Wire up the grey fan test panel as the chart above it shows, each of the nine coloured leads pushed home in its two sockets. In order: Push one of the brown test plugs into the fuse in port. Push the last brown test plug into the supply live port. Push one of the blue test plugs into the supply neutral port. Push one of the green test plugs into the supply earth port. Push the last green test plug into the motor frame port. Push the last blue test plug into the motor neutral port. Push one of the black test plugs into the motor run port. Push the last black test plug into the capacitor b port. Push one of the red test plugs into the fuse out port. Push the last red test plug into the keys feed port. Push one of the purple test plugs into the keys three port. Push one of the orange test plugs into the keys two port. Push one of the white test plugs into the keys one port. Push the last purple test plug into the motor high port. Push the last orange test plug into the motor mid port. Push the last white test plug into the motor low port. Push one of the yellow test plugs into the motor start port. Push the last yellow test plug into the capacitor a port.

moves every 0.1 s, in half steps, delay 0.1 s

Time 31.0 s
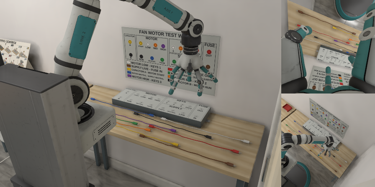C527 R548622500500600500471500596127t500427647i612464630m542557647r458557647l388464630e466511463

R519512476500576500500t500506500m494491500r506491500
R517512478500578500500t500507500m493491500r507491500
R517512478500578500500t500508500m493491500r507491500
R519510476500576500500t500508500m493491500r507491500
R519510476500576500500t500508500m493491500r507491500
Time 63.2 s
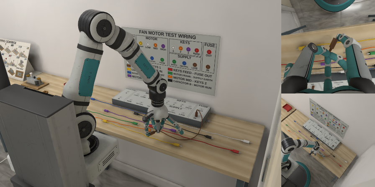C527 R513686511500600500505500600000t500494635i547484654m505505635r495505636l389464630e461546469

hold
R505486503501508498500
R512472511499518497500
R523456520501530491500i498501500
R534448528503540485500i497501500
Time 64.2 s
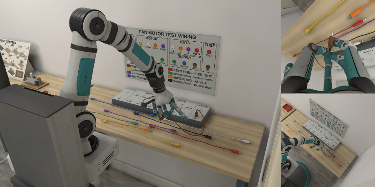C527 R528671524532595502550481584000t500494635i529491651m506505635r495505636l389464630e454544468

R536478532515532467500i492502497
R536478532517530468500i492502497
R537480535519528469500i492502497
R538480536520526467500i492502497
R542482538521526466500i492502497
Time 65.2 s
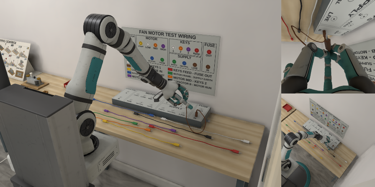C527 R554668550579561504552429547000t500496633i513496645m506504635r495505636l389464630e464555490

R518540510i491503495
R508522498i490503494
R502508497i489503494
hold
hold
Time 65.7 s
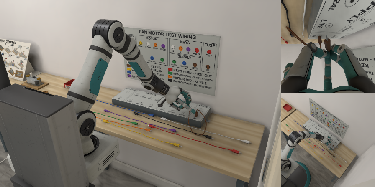C527 R556673551581559505550427547000t500496633i512496645m506504635r495505636l389464630e467559494

hold
Ri507498500
hold
Ri507497500
Ri506497500
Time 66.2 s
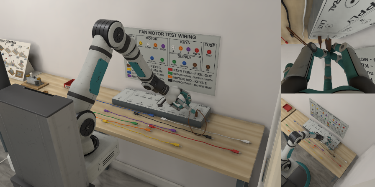C527 R556673551581559505550427547000t500495633i518495645m506504635r495505636l389464630e467559494

Ri506497499
Ri507498499
Ri508498500
hold
hold
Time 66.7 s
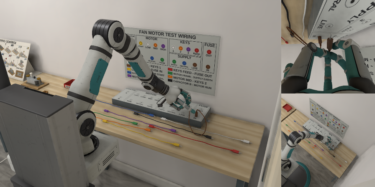C527 R556673551581559505550427547000t500495634i528492644m506504635r495505636l389464630e467559494

Ri501499501
Ri501499502
hold
Ri500500501
R504498498501500496500
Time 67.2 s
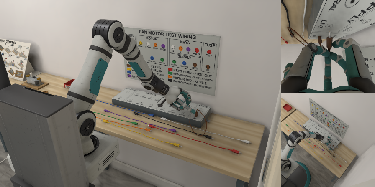C527 R556673551581559505550427547000t500493634i530490646m506504635r495505636l389464630e467559494

R508502498498500489500
R512510501496500485500
R512518501496500485500
R508520498498500489500
R504514498
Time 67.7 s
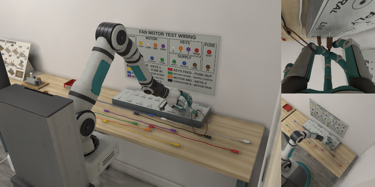C527 R559677552587550503542424549000t500493634i529491646m506504635r495505636l389464630e470564499

R501508498501500498500
R499504497
hold
hold
hold
R493496500
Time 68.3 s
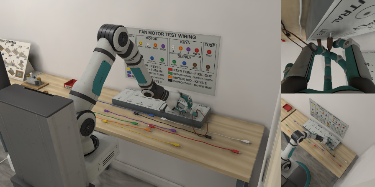C527 R559678552587549504541423549000t500493634i529491646m506504635r495505636l389464630e470565500

R486492503
R483490503
R483492503
R482494502
R482496502
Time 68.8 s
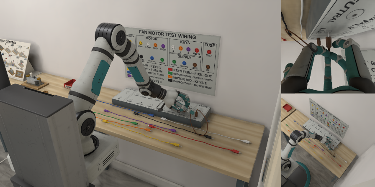C527 R555676553587549504541423548000t500494634i529491646m506504635r495505636l389464630e467563499

R482498502
R483498503
R490502500501500503500
R498508499502500508500
R502514497502500511500
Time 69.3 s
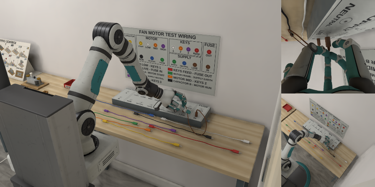C527 R551677554586551504543424548000t500494634i529491646m506504635r495505636l389464630e466563499

R503516495504500512500
R503516495504500512500
R501516496502500511500
R501518496
R501520496
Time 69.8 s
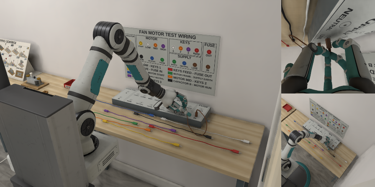C527 R552679553581558505550426546000t500494634i529491646m506505635r495505636l389464630e467562498

R501520496
R501518496
hold
hold
R499508497t500505495i534489505m496498496r504496494l501500502
R499502497t500495498i575475490m500504497r499503496
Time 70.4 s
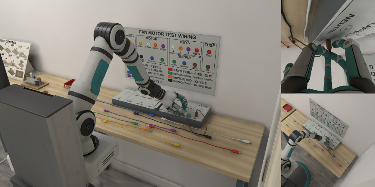C527 R552680553581558505550426546000t500494634i530490647m506505635r495505636l389464630e467563499

R499498497499500502500t500491498i574476482m502507497r496507496l500500501
R498500496t500487498i564474475m505509497r494509496l498500499
R493502500497500505500t500492500i554471470m503506500r497506499
R488498499495498511500t500498500i546469466m502502501r499502501l499500499
R481484496493498522500i533473472
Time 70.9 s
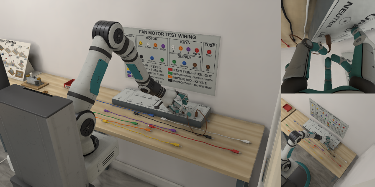C527 R551676553579561506553427544019t500482632i603481639m510514632r490514632l388464630e466560495

R477472494491498530500t500502501i524477472
R481460496492498533500i510488485l498499498
R485454497494498534500i497499503
R488456497496500534500i493503508
R482470505498498528500i493505508l500500499
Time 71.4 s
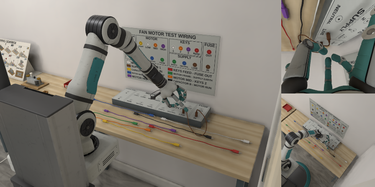C527 R545669552560580504569446547017t500484633i619459621m510513632r490513632l387464629e462553486

R474486514497496522500
R457498524496494524500
R438502535496492531500
R420504542494492534500l498499498
R411504548495490533500l498499498
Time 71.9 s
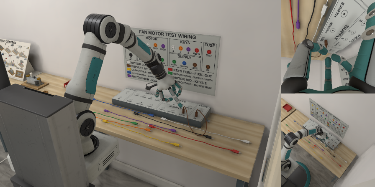C527 R533667559538593503578467553016t500484633i613463629m510513632r490513632l391465633e461553487

R403504553495488525500
R398506554496486517500l496499496
R395506554497486512500
R394506556498486511500
R396506557499486509500
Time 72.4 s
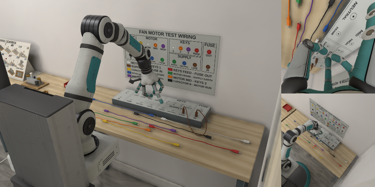C527 R502669575519598501575484564016t500484633i613463629m510513632r490513632l391465633e455555494

R397506556499486509500
R395506554499486509500
R395506554497486508500
R397508556498486511500
R397506556498484511500
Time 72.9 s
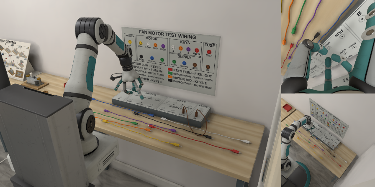C527 R476671589513599501568491573016t500484633i613463629m510513632r490513632l391465633e447559503

R397506556499484509500
R395506554500486510500
R395506554500486510500
R397506556500486507500
R398514554500486507500
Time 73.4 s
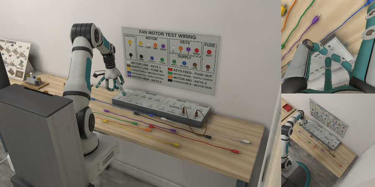C527 R447673605505600500557497582016t500484633i613463629m510513632r490513632l391465633e437568514

R403522550502488508500
R414538545501492506500
R425556539499496504500
R445556528501498503500
R466542518
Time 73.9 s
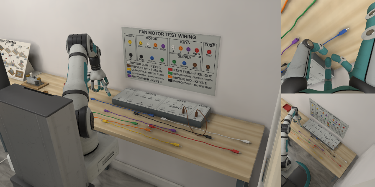C527 R423684618500600499551501586016t500484633i613463629m510513632r490513632l391465633e429583525

R484520509
R496506499
hold
hold
R501522498
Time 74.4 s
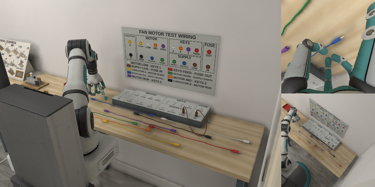C527 R419689619500600500550500586016t500484633i613463629m510513632r490513632l391465633e428585526

R503546499
R503550499500498500500
R503538499
R502528497
R501518496
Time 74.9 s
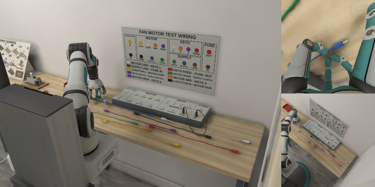C527 R420699620500600500550500587016t500484633i613463629m510513632r490513632l391465633e428591529

hold
R499500497
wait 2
R501498498
R502500497
R502500497
Rl495498495
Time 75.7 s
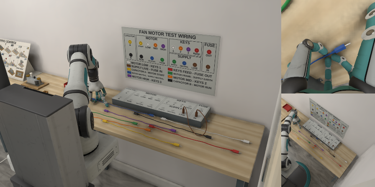C527 R420701620500600500550500587016t500484633i613463629m510513632r490513632l391465633e428592529

Rt500499500l494498495
Rl496498496
Rt500502500m499499500r501499500
Rt500505500m497496500r503496500
hold
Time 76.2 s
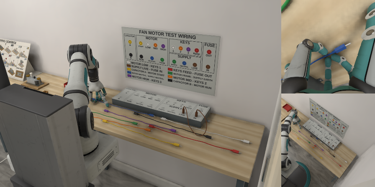C527 R420701620500600500550500587013t500486632i613463629m509512632r491512632l387463629e428592529

Rt500505500m497496500r503496500
Rt500505500m497496500r503496500
Rt500505500r503496500
Rt500505500m496496500r503496500
Rt500505500m495495501r504495501
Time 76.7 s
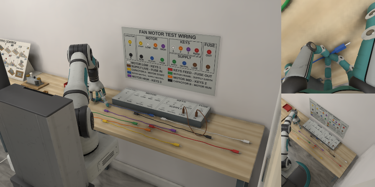C527 R420701620500600500550500587002t500492634i613463629m507508634r494508634l387463629e428591529

Rt500501499m495495501r505494501
Rm498499498r506493499
Rt500507494i500500501m495495495r505495495l501501501
Rt500515488i498501502m491491489r508491489l505502504
Rt500520482i494502505m488486484r511487483l506502505
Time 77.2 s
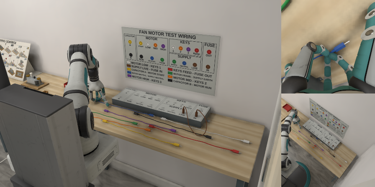C527 R420701620500600500550500587000t500492634i613463629m506506635r495505635l389464631e428591529

Rt500520481i494502505m487485483r512486483l506502505
Ri494502505l506502505
R499496497i494502505l506502505
R499486497i494502505l506502504
R501470496i494502504l506502504
